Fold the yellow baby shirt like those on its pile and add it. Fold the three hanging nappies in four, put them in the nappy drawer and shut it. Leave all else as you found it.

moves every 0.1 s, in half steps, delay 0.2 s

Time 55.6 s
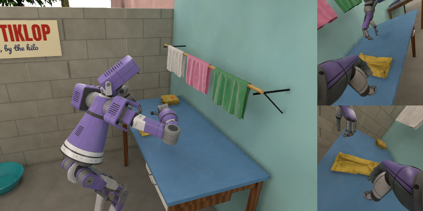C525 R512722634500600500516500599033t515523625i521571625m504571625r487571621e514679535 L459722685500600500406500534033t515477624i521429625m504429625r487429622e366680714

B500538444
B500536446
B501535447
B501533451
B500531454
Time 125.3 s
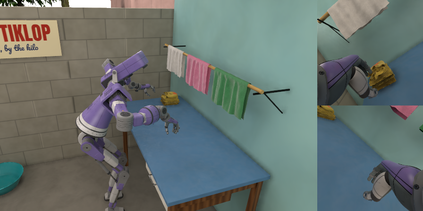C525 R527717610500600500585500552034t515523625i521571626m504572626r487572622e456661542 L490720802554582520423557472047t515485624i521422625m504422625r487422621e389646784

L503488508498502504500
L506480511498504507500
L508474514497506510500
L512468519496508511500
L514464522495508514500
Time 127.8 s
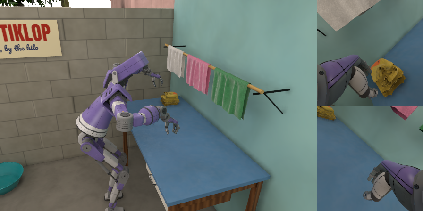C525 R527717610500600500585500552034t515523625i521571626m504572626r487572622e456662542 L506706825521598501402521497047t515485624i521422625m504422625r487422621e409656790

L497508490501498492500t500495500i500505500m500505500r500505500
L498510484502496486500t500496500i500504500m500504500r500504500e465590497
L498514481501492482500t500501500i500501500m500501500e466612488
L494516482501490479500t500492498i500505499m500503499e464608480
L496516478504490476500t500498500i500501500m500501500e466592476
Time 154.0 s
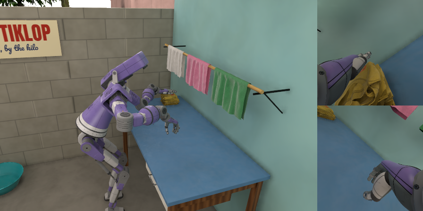C525 R527717610500600500585500552034t515523625i521571626m504572626r487572622e456662542 L533735807544589514416546473029t555396575i527356597m504347602r482355597e469719728

hold
L500506500
L500510500
L500512500e487510503
L500512500e484512505
L500512500e485510504
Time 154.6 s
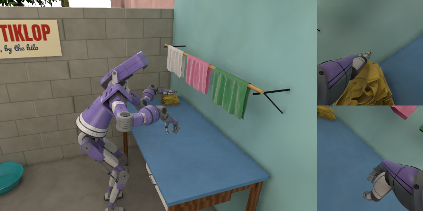C525 R527717610500600500585500552034t515523625i521571626m504572626r487572622e456662542 L533737807544589514416546473029t555396575i527356597m504347602r482355597e467720729

L500512500e488510504
L500510500e490510503
L500512500e490510503
L500512500e487508503
L500512500e487508503
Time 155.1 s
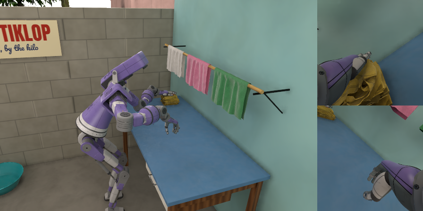C525 R527717610500600500586500552034t515523625i521571626m504572626r487572622e456662542 L533740807544589514416546473029t555396575i527356597m504347602r482355597e465722729

L498510501e490508503
L500512500e490508503
L500510500e490508503
L500512500e487508503
L500512500e487508503
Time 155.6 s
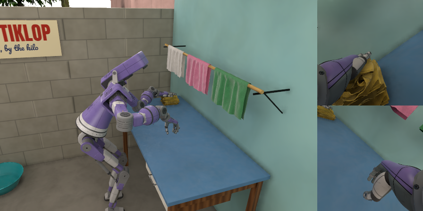C525 R527717610500600500585500552034t515523625i521571626m504572626r487572622e456662542 L533743807544589514416546473029t555396575i527356597m504347602r482355597e462724730

L502510499e485508504
L502508499e485508504
L500510500e485508504
L499510498e485508504
L500510497e485508504
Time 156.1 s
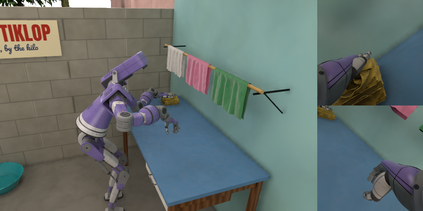C525 R527717610500600500585500552034t515523625i521571626m504572626r487572622e456661542 L533746807544589515416546473029t555396575i527356597m504347602r482355597e458727732

L502510499e485508504
L502510499e486508505
L502510499e485508507
L499510498e484506505
L500510497i500501501e486506505
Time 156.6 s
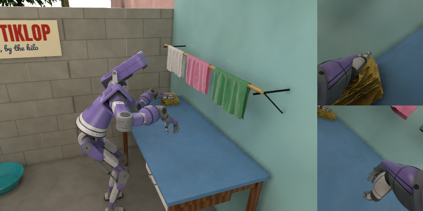C525 R527717610500600500585500552034t515523625i521571626m504572626r487572622e456662542 L533748806544589515416546473030t555396575i527356596m504347602r482355597e454729733

L502512499500500500500e486506505
L502512499e488504504
hold
Li500501502
Lr501502502
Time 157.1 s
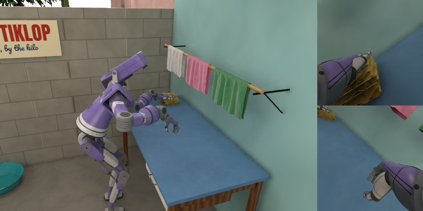C525 R527717610500600500585500552034t515523625i521571626m504572626r487572622e456661542 L533749806545588515416547473030t555396575i527356596m504346601r482354596e451730735

Li500502502
hold
Li500502502m500502502
Lt500500499r501502502
hold
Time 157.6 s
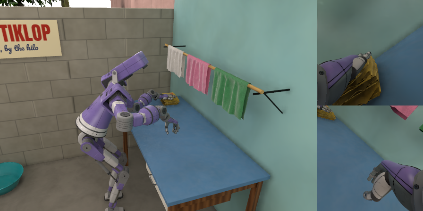C525 R527717610500600500585500552034t515523625i521571626m504572626r487572622e456661542 L533750806545588515416548473030t555396575i527356596m504346601r482355597e451730735

hold
L499500498i500502502r501501502
L499492498e492502509
L500482500m500501502e485502517
L500472500498500501500t500500501e484500522
L500462500m500500501e484498525
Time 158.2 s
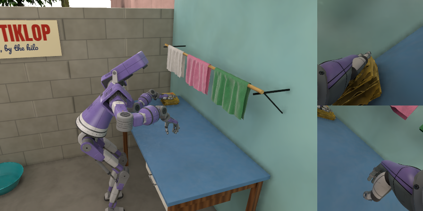C525 R527717610500600500585500552034t515523625i521571626m504572626r487572622e456662542 L533749806545588515416547473029t555396574i527357598m504347602r483355598e450730735

L500460500i500499499m500500499r499499499e484498528
L500464500m500499498e484496528
L500468503m500499499e492494522
L495474509i500499499
L487478520
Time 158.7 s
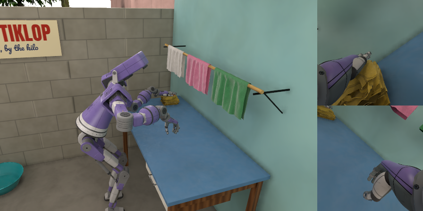C525 R527717610500600500585500552034t515523625i521571626m504572626r487572622e456661542 L533739806544589514416546472029t556396575i527357597m504347602r482355598e445730742

L480482533m500499499
L473482544m500498498
L471484540
L471482538
L472478526498502501500
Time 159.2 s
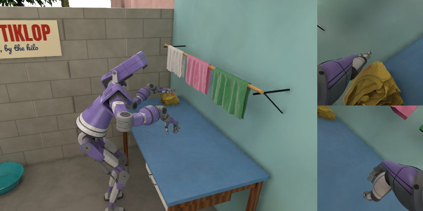C525 R527717610500600500585500552034t515523625i521571626m504572626r487572622e456661542 L529734813544589514416546473030t556396575i527356597m504345601r482355598e444728748

L472472519498504504500
L471470512499508506500
L469468509499510506500
L469468506499510506500
L471470505498508507500
